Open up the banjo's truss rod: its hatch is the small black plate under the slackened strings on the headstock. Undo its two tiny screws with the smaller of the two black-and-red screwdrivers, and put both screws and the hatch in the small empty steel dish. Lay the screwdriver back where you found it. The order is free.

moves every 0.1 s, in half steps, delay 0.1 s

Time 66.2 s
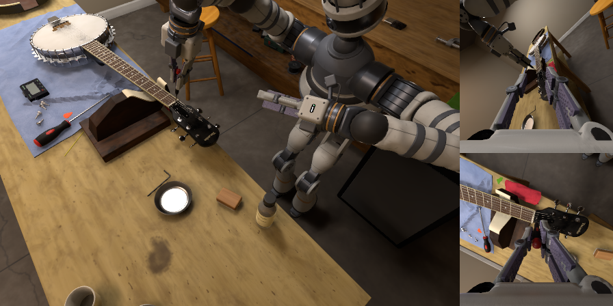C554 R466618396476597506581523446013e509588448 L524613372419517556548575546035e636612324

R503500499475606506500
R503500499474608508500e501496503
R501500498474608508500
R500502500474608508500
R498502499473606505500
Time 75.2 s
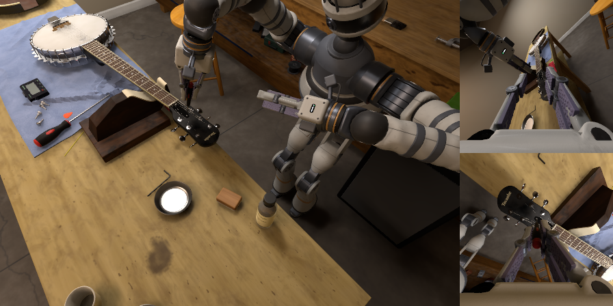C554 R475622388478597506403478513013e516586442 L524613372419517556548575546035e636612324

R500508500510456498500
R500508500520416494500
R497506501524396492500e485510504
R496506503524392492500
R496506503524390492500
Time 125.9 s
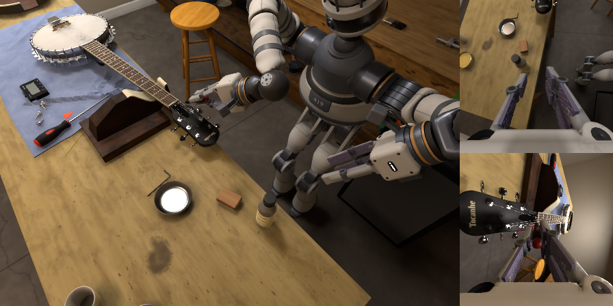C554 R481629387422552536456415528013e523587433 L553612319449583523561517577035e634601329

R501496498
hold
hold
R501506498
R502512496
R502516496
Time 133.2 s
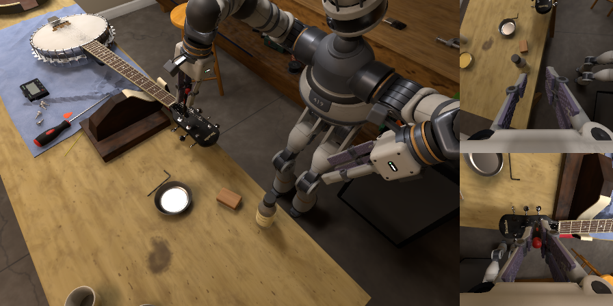C554 R473624384473596500427480565013e509591444 L553612319449583523561517577035e634601329

R500500504
hold
hold
hold
hold
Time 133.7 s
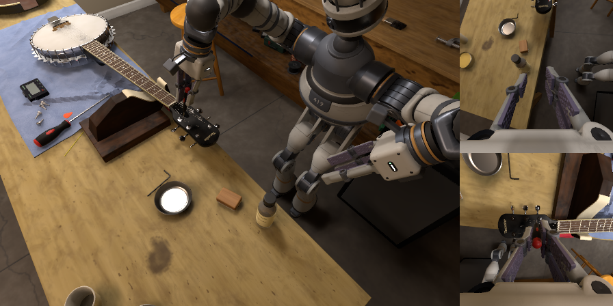C554 R472623384473596500427480565013e508590445 L553612319449583523561517577035e634601329

R502494501
R504488500
R507486503496498503500
R510492503495498506500
R510498507489498508500
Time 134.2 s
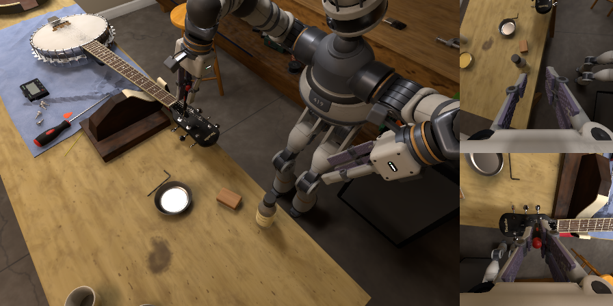C554 R473622384473596500427480565013e509589445 L553612319449583523561517577035e634601329

R514504509487496509500
R517506510486496511500
R517504510486496511500
R515504510486496511500
R514506509487496509500
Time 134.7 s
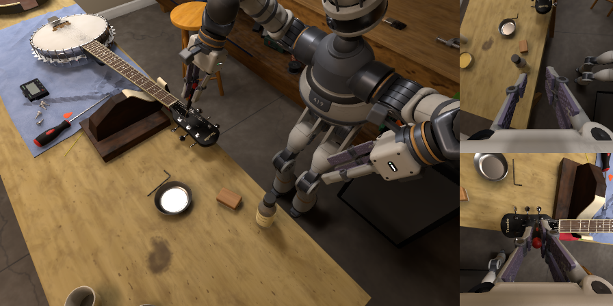C554 R476622386463592489427479565013e506585459 L553612319449583523561517577035e634601329

R514508509489496510500e489502537
R512506508492496507500e487508527
R507504503496498505500
hold
hold
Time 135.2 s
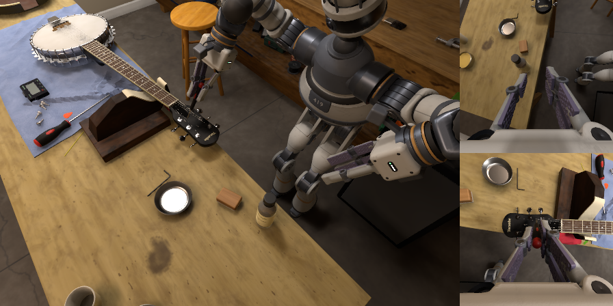C554 R480624389456587478427479565013e504585468 L553612319449583523561517577035e634601329

hold
R501502503497500501500
R504504506494500504500e489508515
R503506508493498505500e485512517
R502506505496498505500
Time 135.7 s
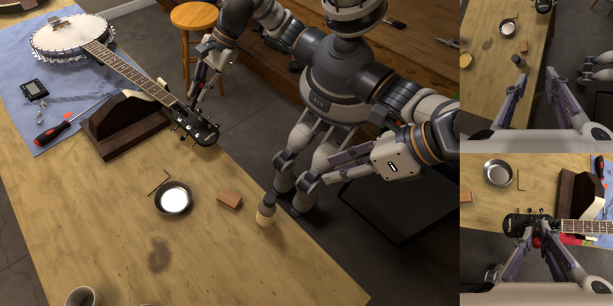C554 R480624389454586476427480565013e503585469 L553612319449583523561517577035e634601329

R505506504496498505500e491508514
R505502504496498505500
R500504504496498503500
R499506502496500503500
R498510499
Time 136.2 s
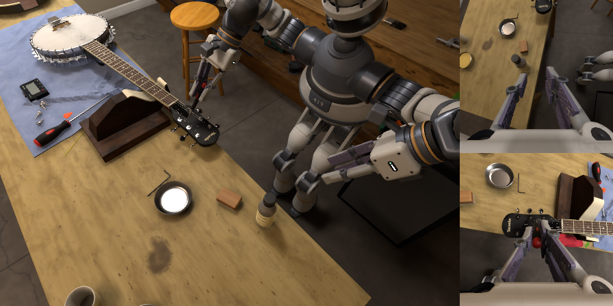C554 R481625390451583471427479565013e501587473 L553612319449583523561517577035e634601329

R496508498
R495506497
R494504499
hold
R496502503
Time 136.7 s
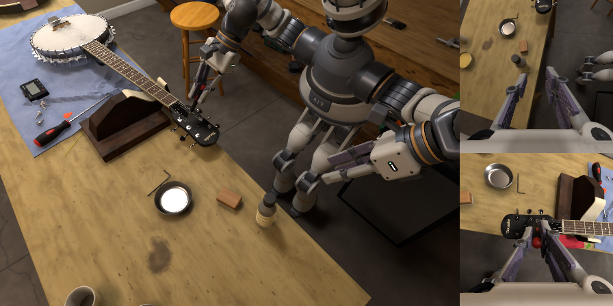C554 R480627390451582471427479565013e500588473 L553612319449583523561517577035e634601329

R496500505
R496498505
R496498505
R496500505
R496500505
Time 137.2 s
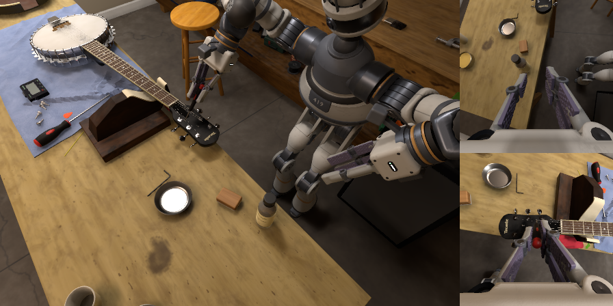C554 R479627391451582471427480565013e500588474 L553612319449583523561517577035e634601329

hold
R497500501
hold
hold
hold
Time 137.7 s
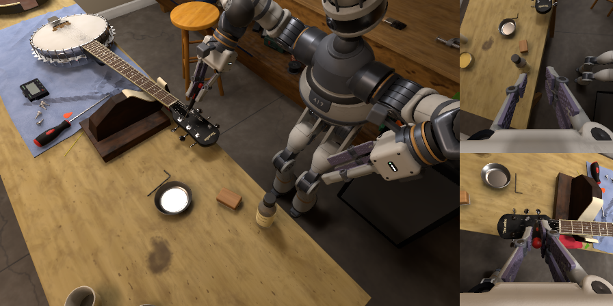C554 R479627391451582471427480565013e500588475 L553612319449583523561517577035e634601329

R500500500502502501500
R499500497504502502500
hold
R501502498501502503500
R501502498501502503500
R500500496504502502500
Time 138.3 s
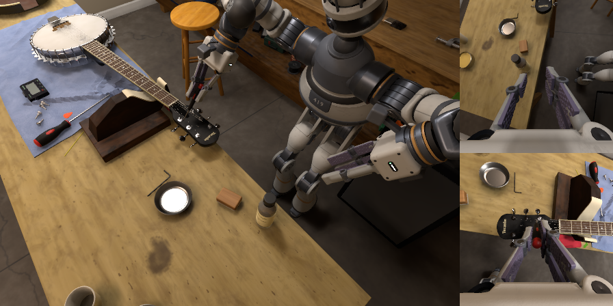C554 R479627391449582473428478566013e500588473 L553612319449583523561517577035e634601329

R502500496504502502500
R501502498
R501502498501502503500
hold
R499502497502502501500
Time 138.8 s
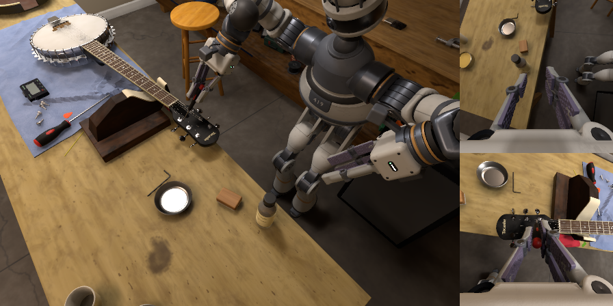C554 R479627390448581475430475567013e501587471 L553612319449583523561517577035e634601329

R499502497502502501500
R499502497504502502500
hold
R499502497502502501500
R499502497502502501500
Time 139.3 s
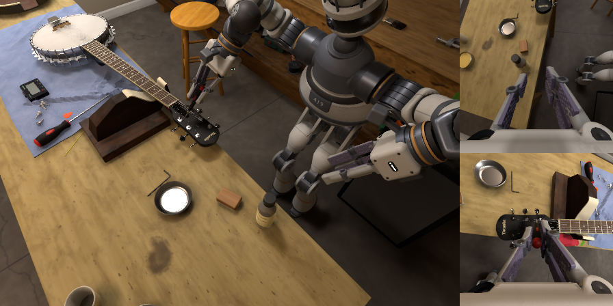C554 R479627390446581478431473567013e502586469 L553612319449583523561517577035e634601329

R499502497504502502500
hold
R500502500501502503500
R500502500501502503500
R499502497504502502500
